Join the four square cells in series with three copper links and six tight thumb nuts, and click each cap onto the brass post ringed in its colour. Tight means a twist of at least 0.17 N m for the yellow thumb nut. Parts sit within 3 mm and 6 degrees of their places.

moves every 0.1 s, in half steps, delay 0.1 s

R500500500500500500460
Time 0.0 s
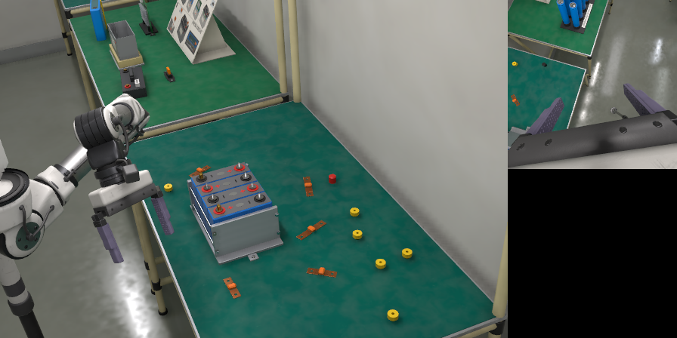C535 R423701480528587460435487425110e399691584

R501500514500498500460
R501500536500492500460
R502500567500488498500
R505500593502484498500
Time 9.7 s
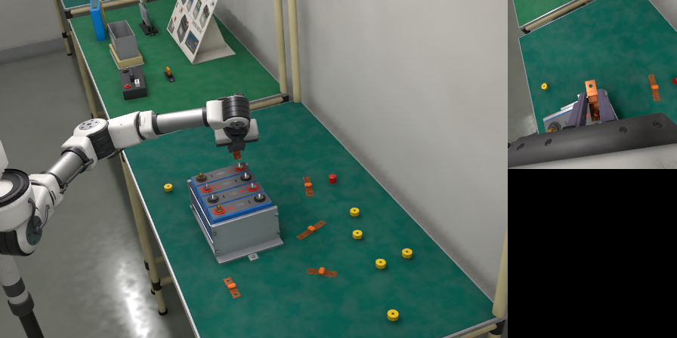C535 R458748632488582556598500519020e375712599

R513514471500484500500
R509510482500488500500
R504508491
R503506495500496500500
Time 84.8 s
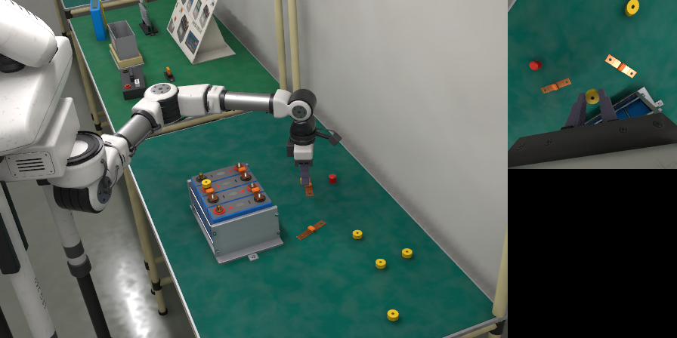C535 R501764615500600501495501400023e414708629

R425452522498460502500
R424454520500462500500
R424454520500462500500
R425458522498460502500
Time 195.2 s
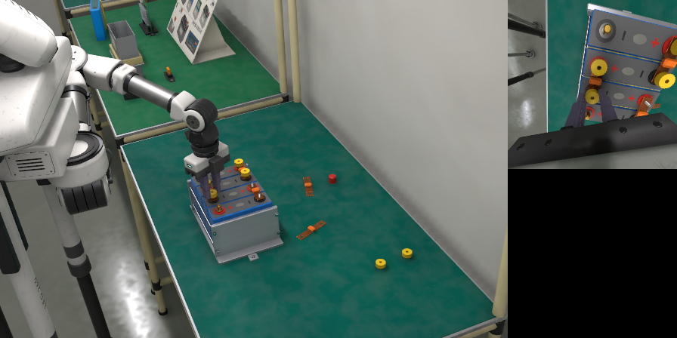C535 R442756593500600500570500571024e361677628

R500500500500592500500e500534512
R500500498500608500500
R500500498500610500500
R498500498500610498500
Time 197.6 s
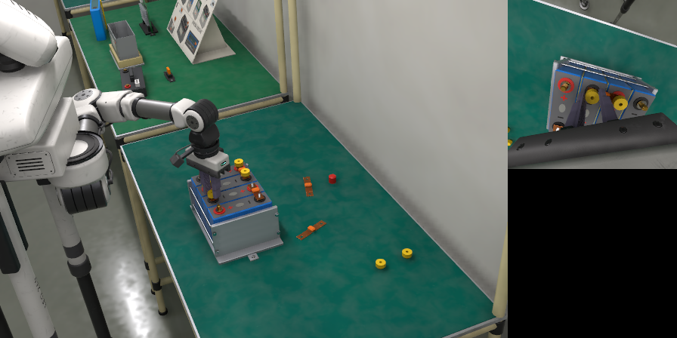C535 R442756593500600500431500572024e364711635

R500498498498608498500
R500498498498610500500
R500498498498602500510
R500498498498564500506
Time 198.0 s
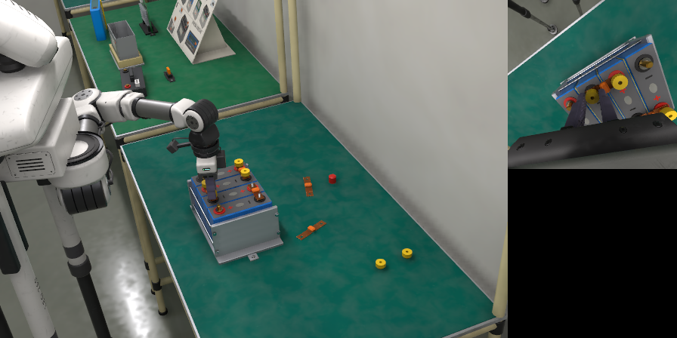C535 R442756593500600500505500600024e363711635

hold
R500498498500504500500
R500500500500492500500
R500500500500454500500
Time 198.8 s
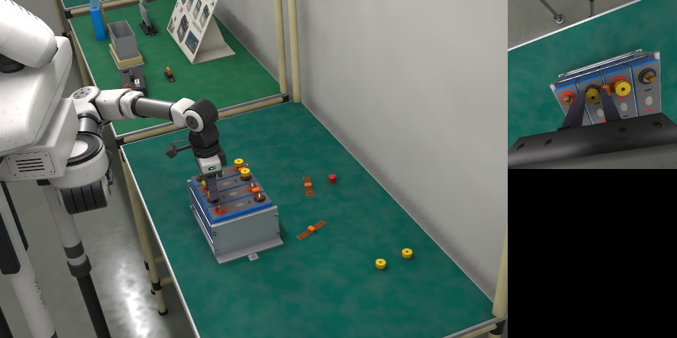C535 R442756593500600500452500588030e363708635

R500500500500390500500
R500500500500390500500
R500500500500390500500
R500500500500390500500
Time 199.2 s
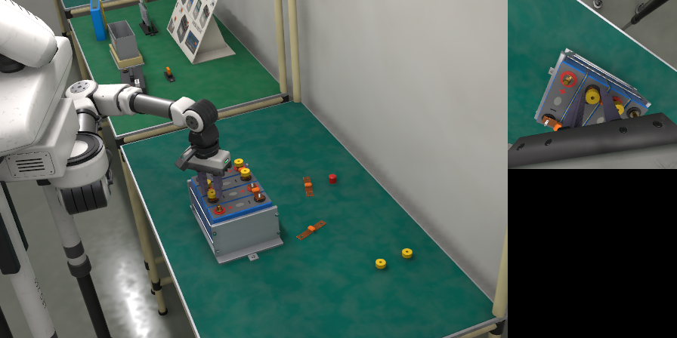C535 R442756593500600500406500534030e362704635

R500500500500390500500
R498500500500390502500
R500500500500390500500
R500500502500390500500
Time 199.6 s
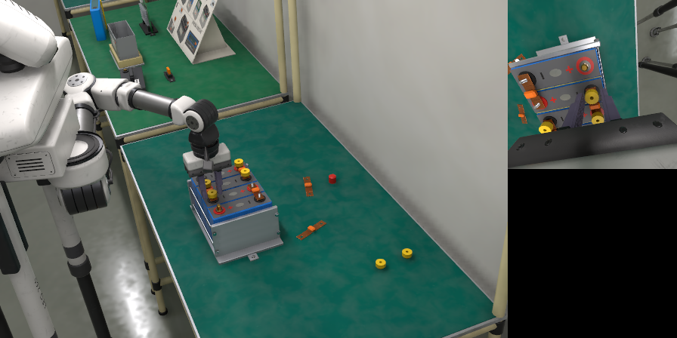C535 R442756593500600501411500454030e362699634

R500500500500390500500
R500500500500390500500
R500498500500390500500
R500498500500390500500
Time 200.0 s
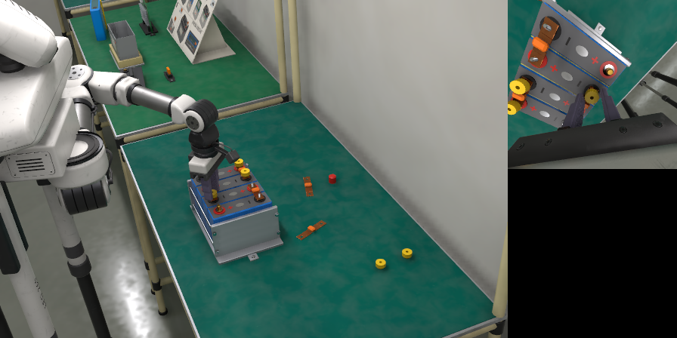C535 R442756593500600500473500404030e362693633

R500500500500392500500
R500500500500392500500
R500500500500390502500
R500500500500390502500e503470491
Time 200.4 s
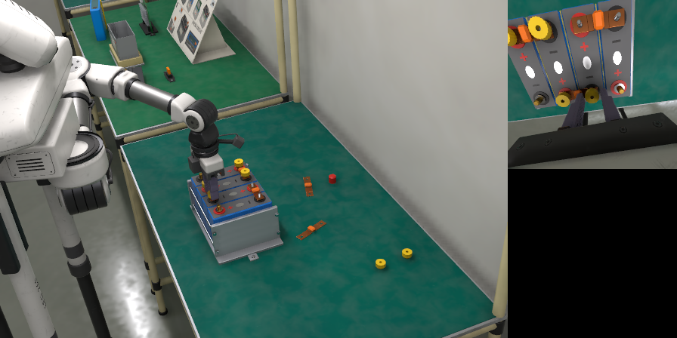C535 R442756593500600500552500415030e361685631

R500500500500390500500e498502500
R498500500500390500500e496510503
R500500500500390500500e498502500
R500500500500390502500e500508502
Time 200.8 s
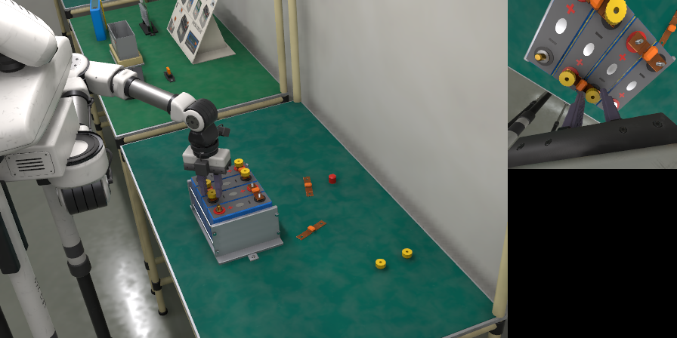C535 R442756593500600500598500480030e361683630

R500500500500390502500
R500500500500390502500e503478493
R500500500500398502500
R500500500500436500500
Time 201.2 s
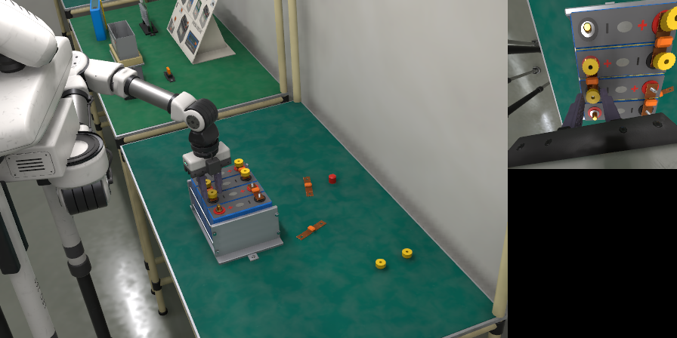C535 R442756593500600500581501558030e361681630

hold
R500500500500496500500
R500500500500500500483
hold
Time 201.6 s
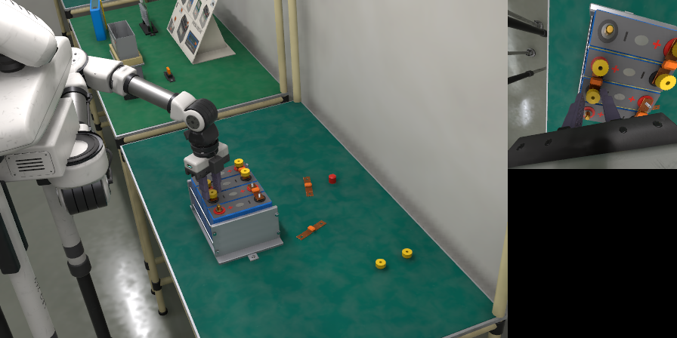C535 R442756593500600500569500573030e361679629

hold
hold
hold
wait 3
R500500498500544500500
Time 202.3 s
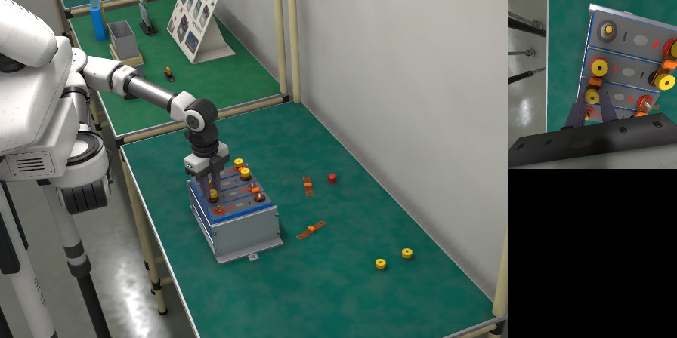C535 R442756593500600500569500572024e361679629

R500500498500588500500
R500500498500606500500e499538514
R500500498500606500500
R500500498500606498500
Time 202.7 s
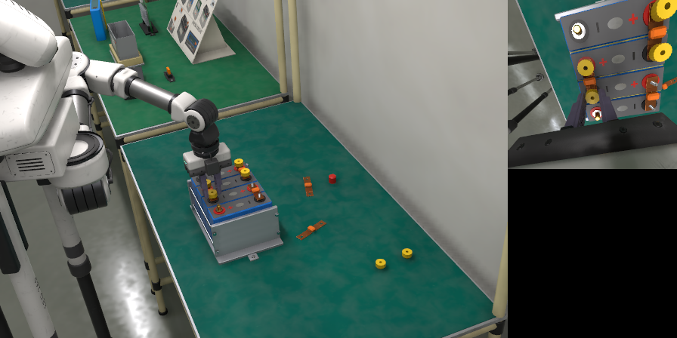C535 R442756593500600500596500529024e361683630

R500500498498608498500
R500500498498608498500
R498500498498608498500
R498500498498608498500e499536506
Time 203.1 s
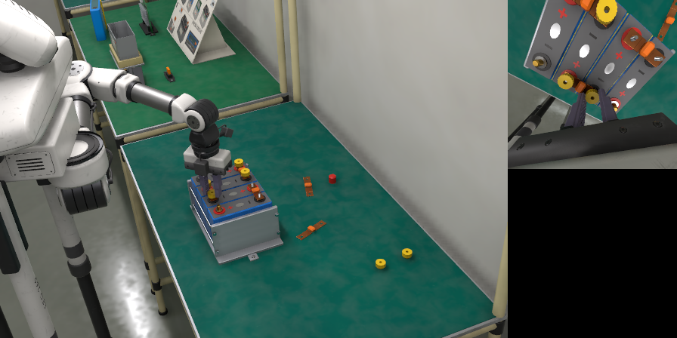C535 R442756593500600500588500453024e362690632

R498500498498606498500
R498498498498606498500
R498498498498608500500
R498498498498608500500
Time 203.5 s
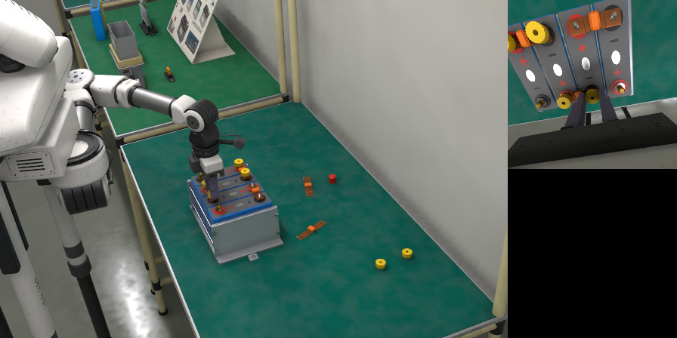C535 R442756593500600500529500404024e362696634

R498498498498606500500
R498498498498606500500
R498498498498608500500e503530504
R498498498498608500500
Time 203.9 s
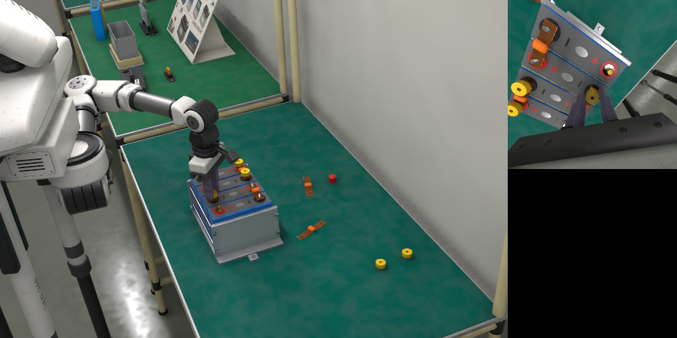C535 R442756593500600501452501412024e362701634

R498498500498606500500
R498498500498606500500
R498498500498604500500
R500498500500596500500
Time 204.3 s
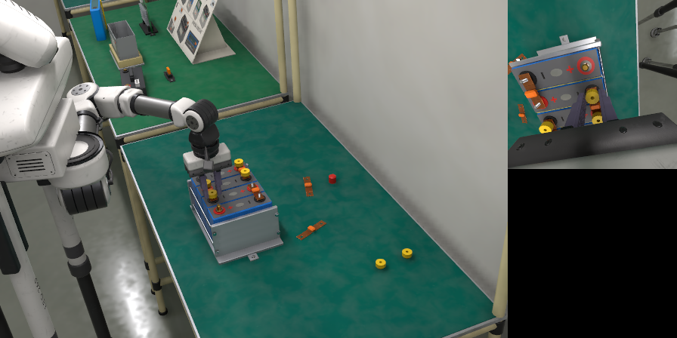C535 R442756593500600500404500472024e363707635

R500498498500584500500
R500500498500570500500
R500500500500558500500
R500500500500544500500
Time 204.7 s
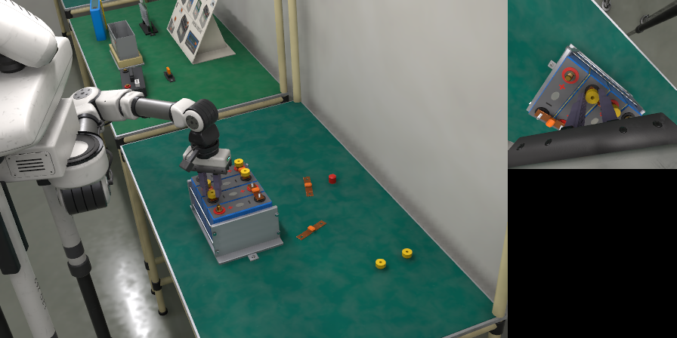C535 R442756593500600500406500533024e363710635

R500500500500530500500
R500500500500516500500
hold
hold
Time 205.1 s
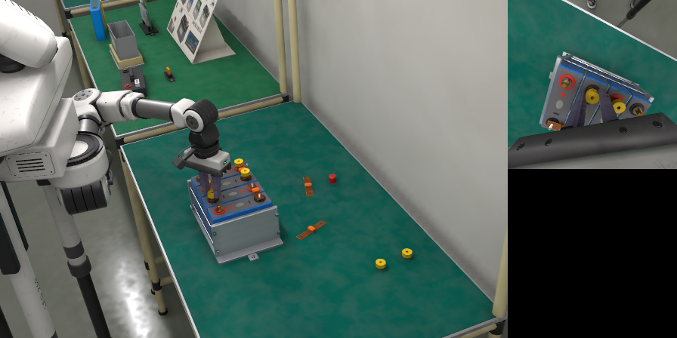C535 R442756593500600500416500554024e364711635

R500500500500512500500
R500500500500520500500
R500500500500522498500
R500500500500520500500e494490501
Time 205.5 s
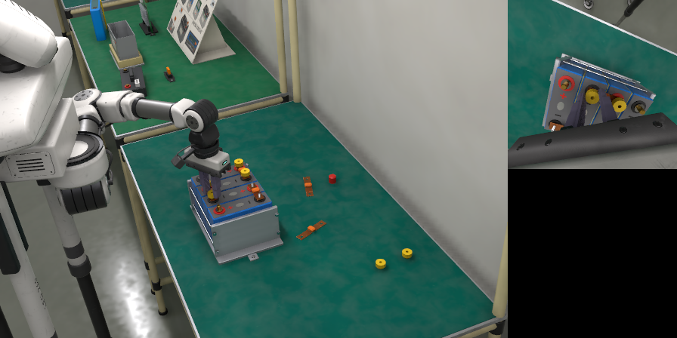C535 R442756593500600500421500561024e363711635

R500500500500512500500
hold
hold
R500500500500502500510
R500500500500500500507
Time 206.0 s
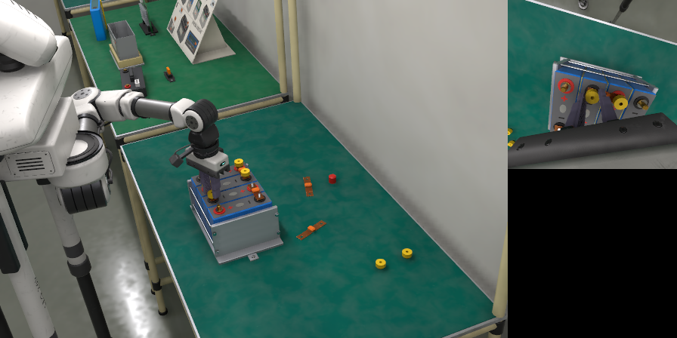C535 R442756593500600500426500567023e363710635

hold
hold
hold
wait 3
R500488500
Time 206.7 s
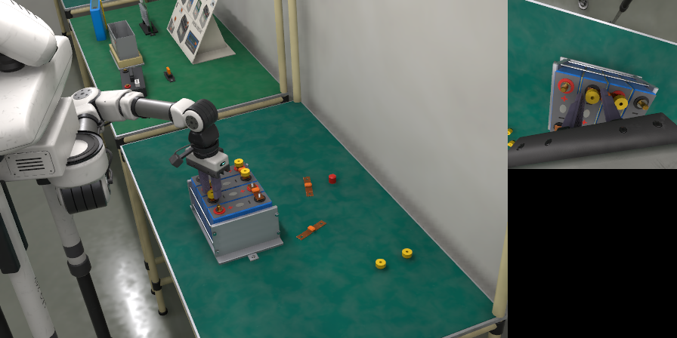C535 R442756593500600500425500567030e363710635

R502478500500500500510
R513470494500490500500
R530470488500478500500
R553476480500470500500
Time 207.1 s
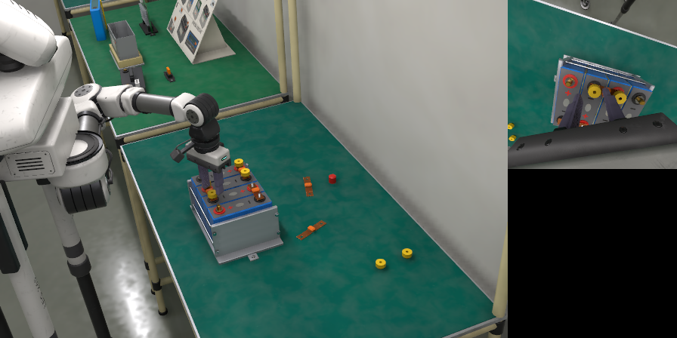C535 R444751592500600500422500563040e365707635

R575486474500464500500
R586494468500462500500
R589498465500462500500
R591502465500464500500
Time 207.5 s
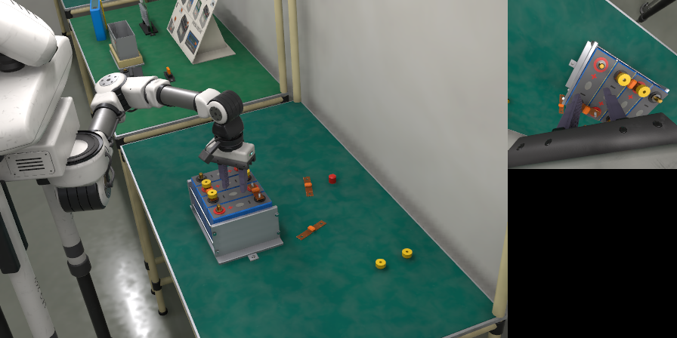C535 R460748586500600500408500540040e383701636

R593506465500464500500
R591514465500462500500
R587522466500462498500
R586532468502464498500
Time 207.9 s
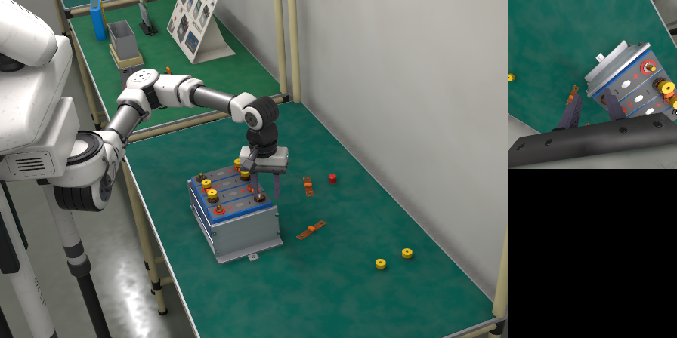C535 R482751577499600500400499509040e409698630

R586538468502464498500
R586542468500462498500
R584542469500462500500
R584542469500464500500
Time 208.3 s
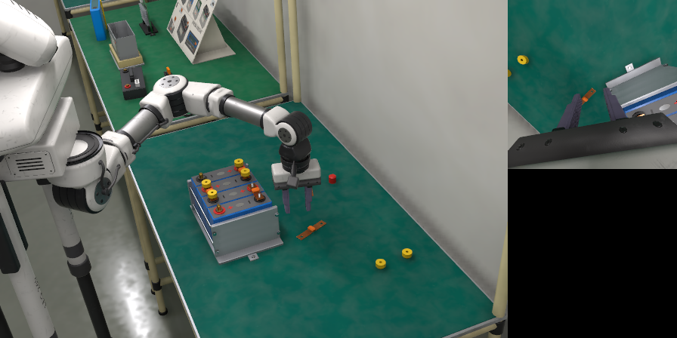C535 R499758571500600500401499485040e422700624

R584544470502464498500
R584544470502462498500
R586542468502462498500
R586542468502462498500
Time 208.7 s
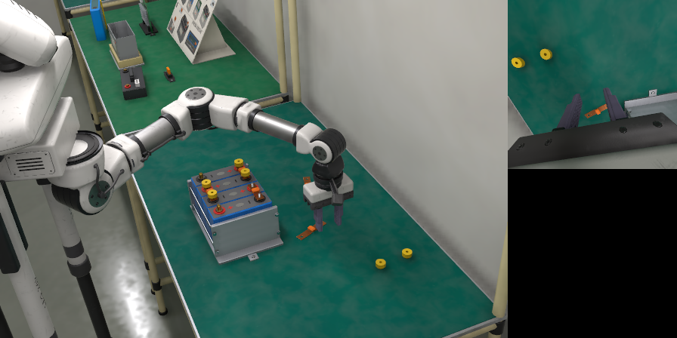C535 R517767564499600500409499458040e438704613

R584544469500464498500
R582546471500464498500
R579544474502464498500
R563540478502468500500
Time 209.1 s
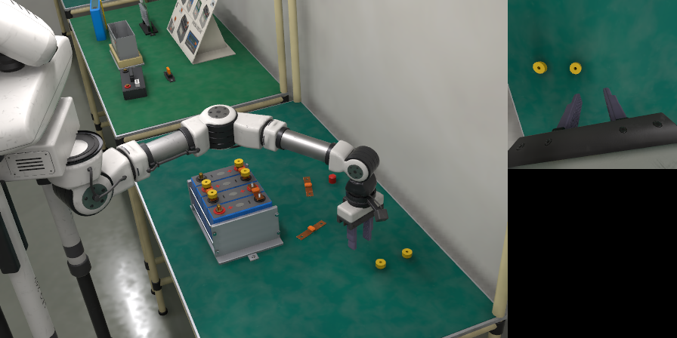C535 R535776557500600500424499434040e452710598

R546536484502476500500
R529528491500484498500
R516520497500490498500
R508512499500492498500
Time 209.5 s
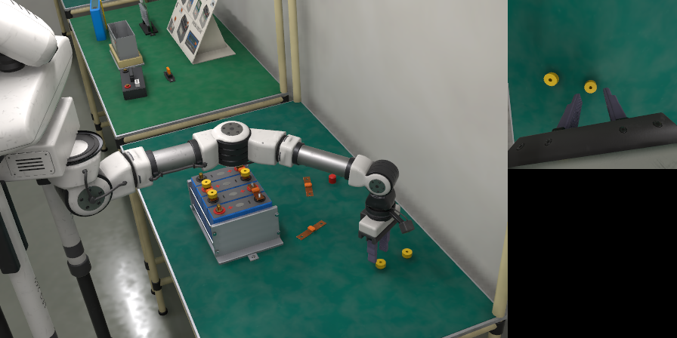C535 R544783554499600500437500422040e460715584

R506508499
hold
R500502500
hold
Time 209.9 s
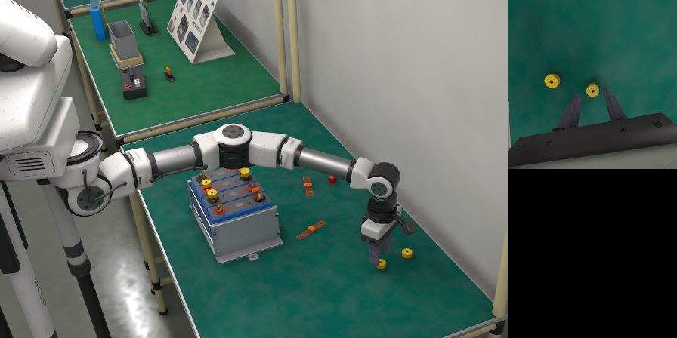C535 R545784554500600500438500421040e460716583

hold
hold
R502506498
R501514496
R501518496
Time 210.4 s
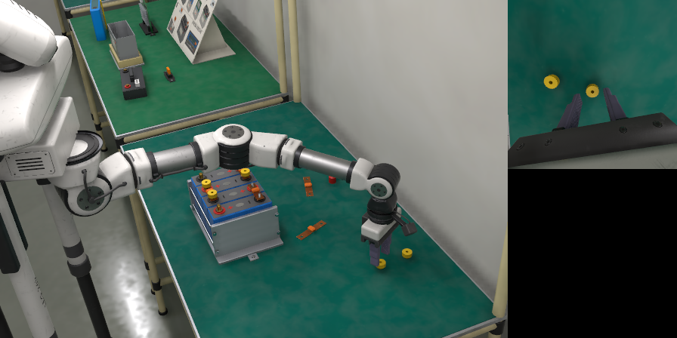C535 R545785553500600500438500421040e460716583

R502518498
R500514500
R500510500
R500506500
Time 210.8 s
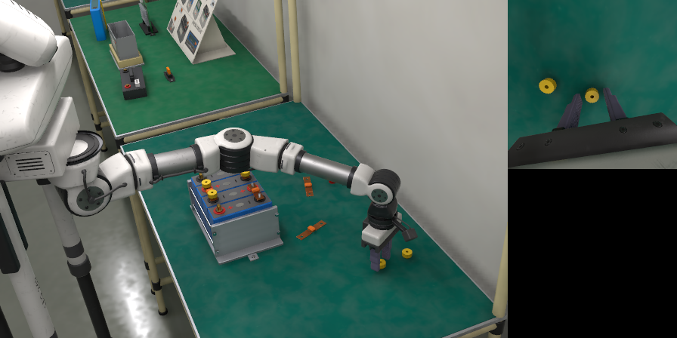C535 R545788553500600500438500421040e460718582

hold
hold
R500500500500500500460
hold
hold
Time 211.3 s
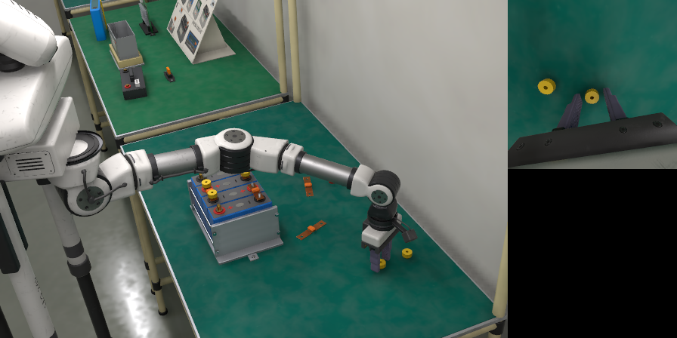C535 R545789553500600500438500421040e460718582

hold
hold
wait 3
R500490500
R496480503500498500500
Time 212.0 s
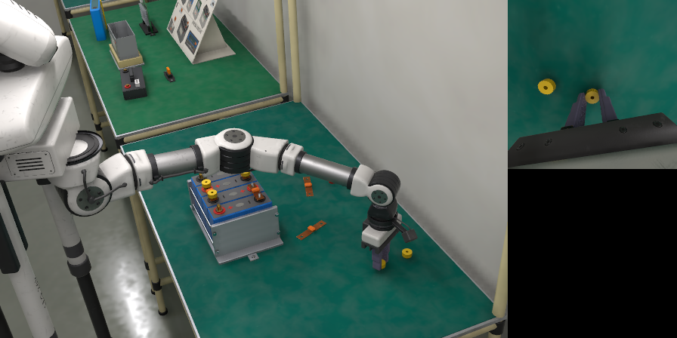C535 R545788553500600500438500421023e460718582

R483474509500490500500
R466472516500480500500
R452468525500470500500
R444464528500466502500
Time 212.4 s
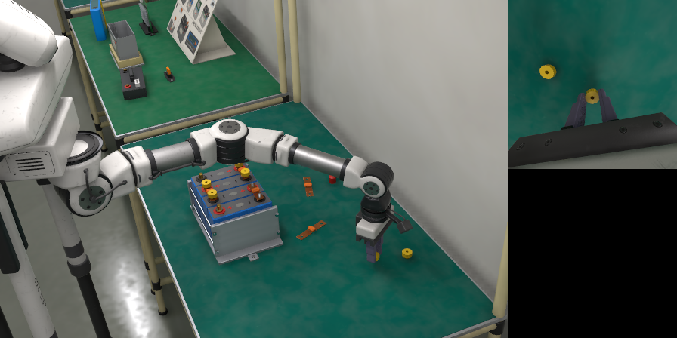C535 R540783555501600500447500415023e458715588

R443460531500464502500
R443460531500464502500
R442460529498464500500
R442460529498464500500
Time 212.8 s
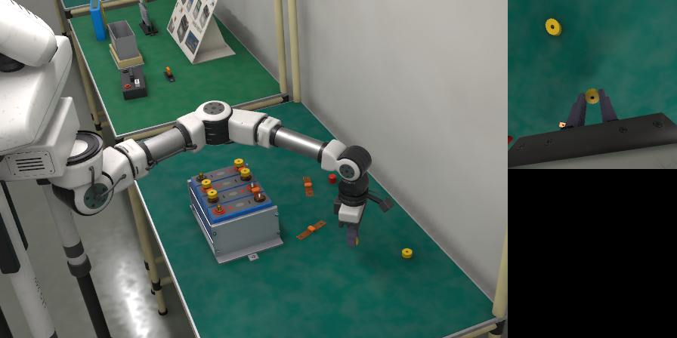C535 R528775562500600501471501404023e449709602

R443462531500464502500
R443462531500464502500
R442460529500464502500e447482544
R442460529498464502500e448482540
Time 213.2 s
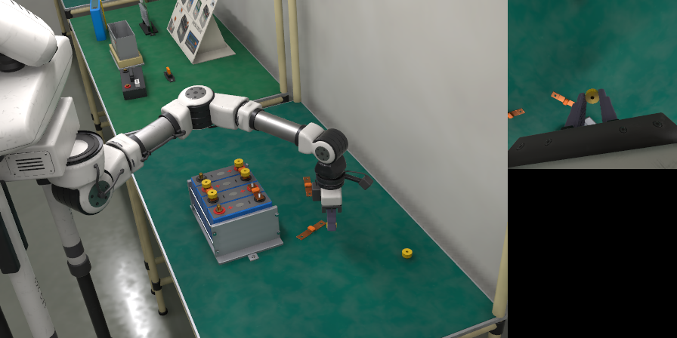C535 R515766569501600500498500400023e438703613

R443462531498464502500
R443460531500464500500
R443460531500464500500
R442460529500464502500
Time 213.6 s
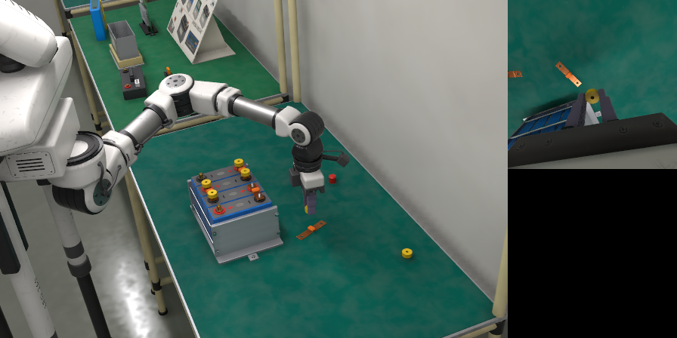C535 R502758575501600500525500403023e426698621

R443464531500464502500
R443466531500464502500
R441472531500464500500
R439478531500466500500
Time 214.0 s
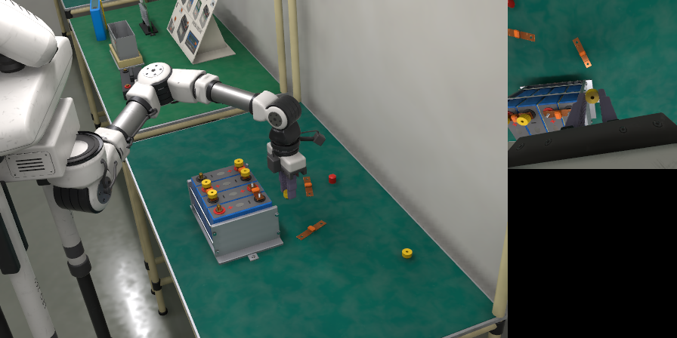C535 R490750582500600500550500414023e414692627

R439490531498466502500
R443500531498466502500
R454508525500470500500
R466510516500476500500
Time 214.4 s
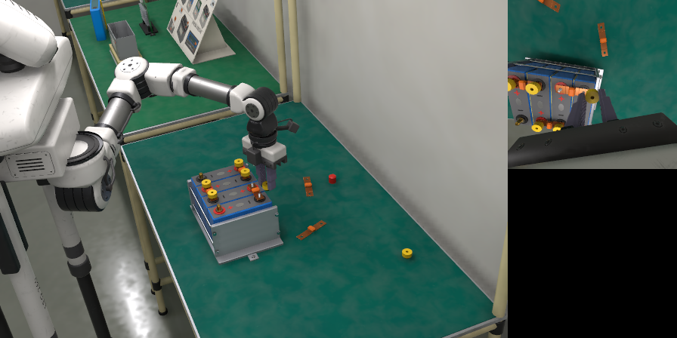C535 R477749588500600500571500429023e399689631

R479510510500484502500
R489510506500490502500e491508504
R494506503500494500500
R496504503500496500500
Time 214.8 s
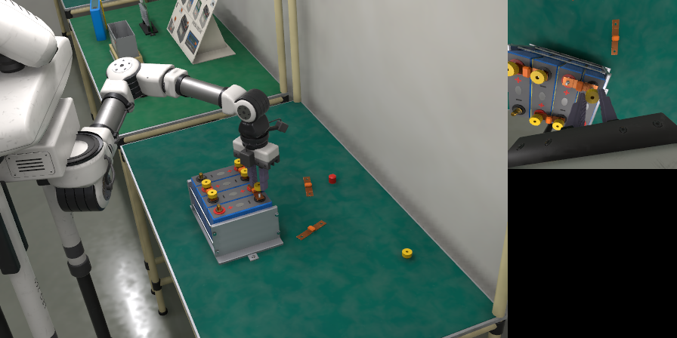C535 R473751590500600500578500438023e393690632

hold
hold
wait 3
R500504498
R502510498
